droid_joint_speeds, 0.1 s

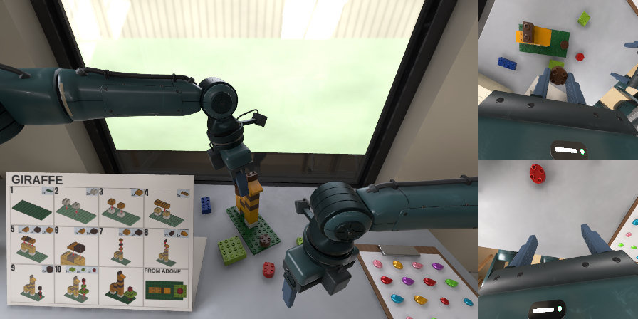R joints 94 42 -98 132 88 -84 66, 315 -122 851, 1 0 -100, 41 -91 1, 84. L joints 114 22 -105 93 112 -72 2, 474 16 968, 9 -20 -98, -91 -42 0, 30. Torso joints 302. Base. Camera 119 4 1253, 85 4 -52, 4 -100 0

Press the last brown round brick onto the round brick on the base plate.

[0.00, -0.02, 0.00, 0.00, 0.00, -0.01, 0.02, 0.24, 0.00, 0.02, 0.00, 0.02, 0.00, 0.00, 0.00, 1.00, 0.000, -0.059, -0.142, 0.00]
